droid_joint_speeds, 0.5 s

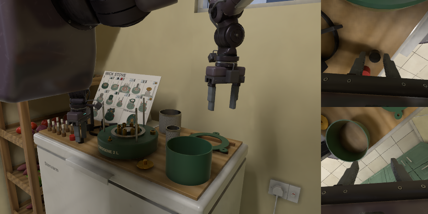R joints 126 59 -132 107 -75 14 86, 456 -324 242, 0 0 -100, 74 -68 0, 69. L joints 87 51 -122 104 -56 -10 69, 407 248 37, 0 0 -100, -95 -30 0, 38. Torso joints 852. Base. Camera -220 -451 407, 86 44 -25, 46 -89 2

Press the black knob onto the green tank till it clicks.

[0.00, 0.00, 0.00, 0.00, 0.00, 0.00, 0.00, 0.37, -0.03, -0.02, -0.01, -0.04, 0.03, -0.01, -0.02, 1.00, 0.000, 0.000, 0.000, 0.000]
